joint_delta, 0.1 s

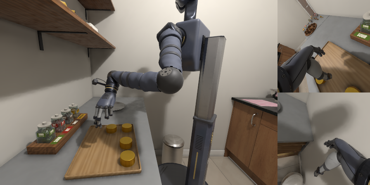R joints 102 85 -129 125 39 -44 63, 442 -359 222, 0 0 -100, 100 0 0, 96, tips 15 -12 123, 21 106 124, 4 106 125, -13 107 122, -28 104 102. L joints -37 43 23 119 15 -108 117, 219 545 132, 0 0 -100, 46 -89 0, 76, tips 15 -1 125, 24 -92 126, 7 -92 126, -10 -40 66, -21 -39 59. Torso joints 883. Base. Camera -249 866 395, 61 -76 -22, -78 -63 2

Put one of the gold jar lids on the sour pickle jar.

R501501501501502498497500 L421442558518492518527501t500500500i500500500m500500500r500500500l500500500 T499 B500500500
